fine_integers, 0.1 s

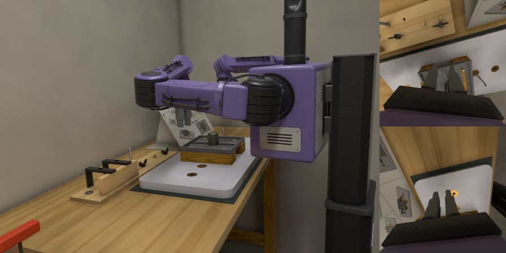R 427 -300 143, 0 0 -100, -99 -11 0, 17. L 469 -22 145, 0 0 -100, -29 -96 0, 26. Base. Camera -186 945 363, 54 -82 -20, -84 -54 -6
42691,-30037,14306,-23346,20976,31,1687,46940,-2243,14541,31062,-4595,-38,2627,0,0,0

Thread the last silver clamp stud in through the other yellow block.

41495,-27199,14189,-28152,13693,65,1687,50606,3001,14127,31139,4008,-32,2627,2,0,-2
